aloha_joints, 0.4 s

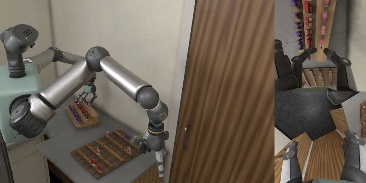R joints 128 -11 112 97 71 35 95, 501 -451 1297, 0 0 -100, 0 100 0, 126, tips 0 -75 145, 23 74 147, 0 74 147, -23 74 147. L joints 91 62 -118 64 -70 12 -79, 496 580 1019, -8 0 -100, 99 13 -8, 17, tips 0 18 145, 23 -100 131, 0 -17 146, -23 -98 133. Torso joints 934. Base. Camera 101 -1130 2006, 38 81 -45, 92 -40 5
[1.592, 1.082, -2.064, 1.125, -1.221, 0.213, -1.374, 0.14, 0.000, 0.018, 0.145, 0.023, -0.100, 0.131, 0.000, -0.017, 0.146, -0.023, -0.098, 0.133, 2.232, -0.187, 1.959, 1.699, 1.238, 0.609, 1.655, 1.00, 0.000, -0.075, 0.145, 0.023, 0.074, 0.147, 0.000, 0.074, 0.147, -0.023, 0.074, 0.147, 0.934, 0.000, 0.000, 0.000]

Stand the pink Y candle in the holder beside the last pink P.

[1.617, 1.118, -2.024, 1.444, -1.239, 0.099, -1.072, 0.14, 0.000, 0.018, 0.145, 0.023, -0.102, 0.130, 0.000, -0.017, 0.146, -0.023, -0.103, 0.128, 2.232, -0.186, 1.960, 1.696, 1.238, 0.611, 1.657, 1.00, 0.000, -0.075, 0.145, 0.023, 0.074, 0.147, 0.000, 0.074, 0.147, -0.023, 0.074, 0.147, 0.934, 0.000, 0.000, 0.000]
